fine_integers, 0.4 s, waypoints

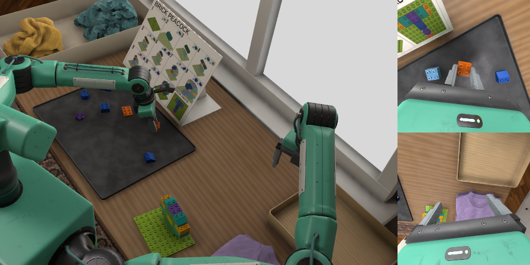R 624 -417 278, -1 0 -100, 0 -100 0, 110. L 691 117 50, 16 -20 -97, -80 -60 -1, 30. Camera -204 -578 1225, 60 34 -73, 58 -81 10
62357,-41656,27838,-31406,11,86,11000,69089,11687,5030,26903,-13507,3570,3044

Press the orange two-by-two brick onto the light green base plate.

62339,-41669,27847,-31413,13,79,11000,56797,2996,11446,28076,-11280,3790,29
